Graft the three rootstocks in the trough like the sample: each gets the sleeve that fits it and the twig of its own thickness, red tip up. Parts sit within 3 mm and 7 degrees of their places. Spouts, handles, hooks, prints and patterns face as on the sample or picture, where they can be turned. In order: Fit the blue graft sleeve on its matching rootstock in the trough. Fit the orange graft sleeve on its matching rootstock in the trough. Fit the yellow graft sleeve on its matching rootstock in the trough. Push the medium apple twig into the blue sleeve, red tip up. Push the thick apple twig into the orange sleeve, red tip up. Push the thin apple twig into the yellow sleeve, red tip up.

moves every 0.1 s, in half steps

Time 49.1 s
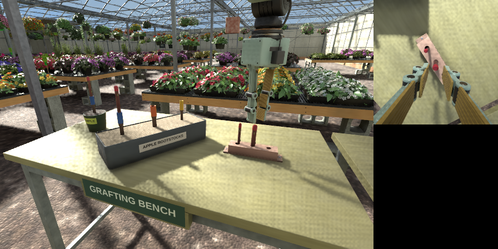C521 R565554411499600500588501547034e491437326

hold
R499528501
R496558501
R497584500
R497582500
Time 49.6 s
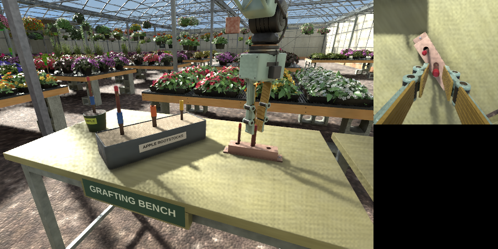C521 R564567411499600499588501547034e491441328

R500566500
R500544500
R500520500
hold
hold
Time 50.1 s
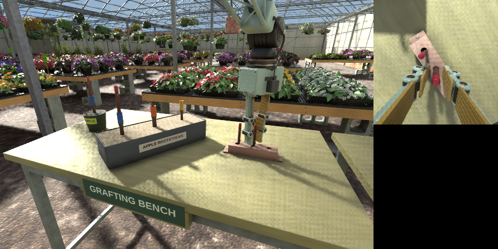C521 R564575411500600500588500547034e492445329

R500500500
R500500500500500500466
hold
hold
hold
hold
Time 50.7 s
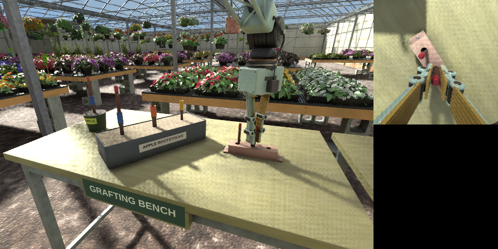C521 R564575411500600500588500547014e492445329

hold
R500498500
R500482500
R500462500
R500438500500490500500
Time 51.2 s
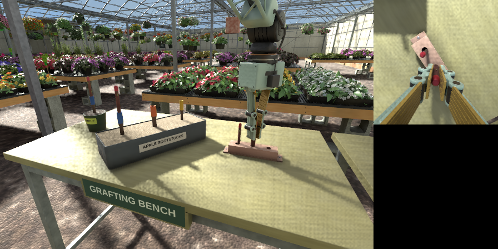C521 R564569411500600500588500548013e492443328

R500424500500480500500
R496408501500476500500
R486396503499476501500
R467398507499476501500
R446406511499476501500
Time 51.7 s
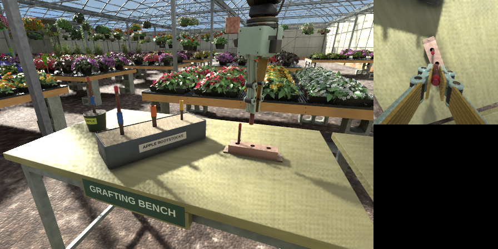C521 R560544412500600501575499566013e487429325

R425422519497476500500
R410440520497476500500
R398460523497476503500
R394468524497476503500
R391474527497476503500
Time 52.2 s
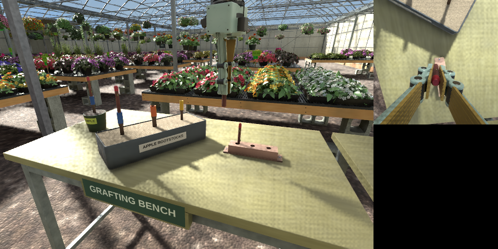C521 R534530418501600500558499582013e471411325

R391476527500476503500
R393476526500476503500
R393474523500476503500
R393476526500476503500
R391476524499476504500
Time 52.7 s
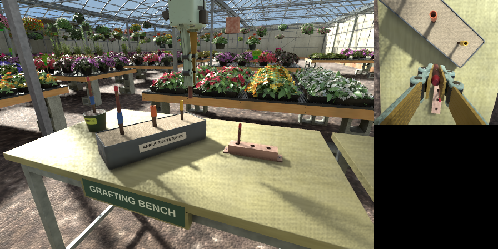C521 R505524425501600501538499593013e453400327

R393476526497476503500
R393476526499476501500
R393480526500476503500
R398484523500476503500
R422496519500478503500
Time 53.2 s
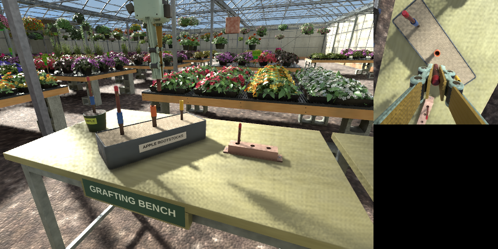C521 R477519431501600500516500599013e437393328

R449504511500478503500
R477506506
R494502503500496503500
hold
hold
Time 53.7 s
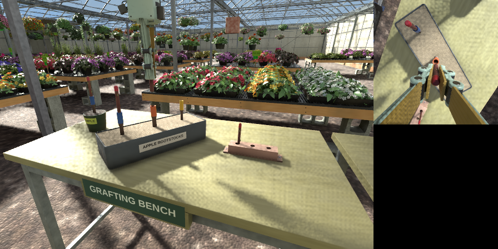C521 R472520432500600500508500600013e434393329

R500518500
R500538500
R501552501
R500550500
R500542500
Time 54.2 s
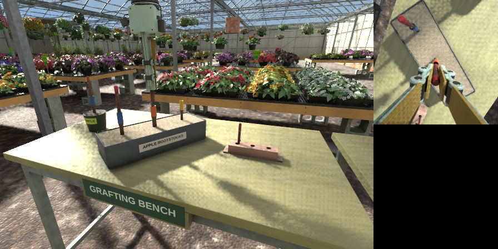C521 R472530433500600499508501600013e435396332

R500530500
R500522500
R500522500
R500522500
R500524500
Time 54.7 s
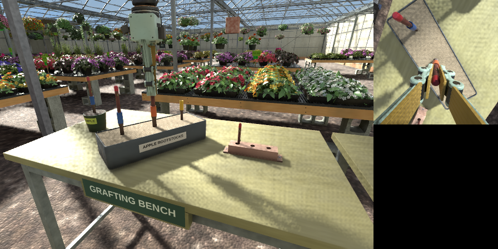C521 R472535433500600500508500600014e435398333

R500530500
R499530499
R499528499
R499528499
hold
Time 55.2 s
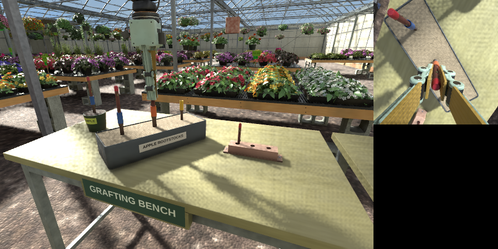C521 R472539433500600500508500600015e436400334

R500512500
hold
R500506500
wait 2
R500504500500500500511
R500500500
hold
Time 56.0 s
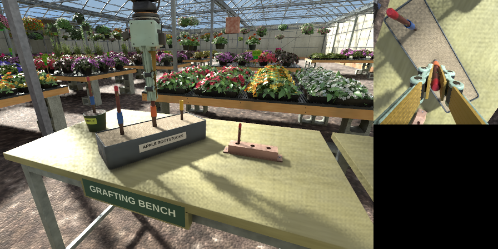C521 R472539433500600500508500600018e436400335

R500496500
R500472500
R500444500
R500418500
R500412500
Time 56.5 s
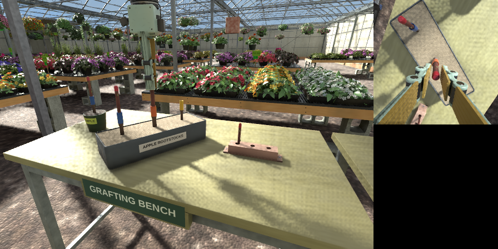C521 R472526433500600500508500600025e435396332

R500424500
R500448500
R501478501
hold
hold
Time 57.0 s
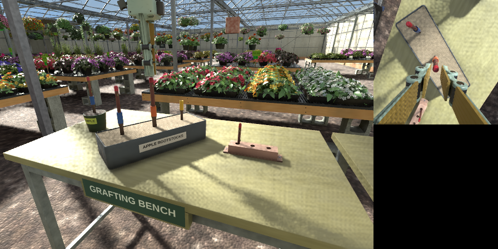C521 R472516433500600500508500600025e434392328

R500502500
R500498500500500500475
hold
hold
hold
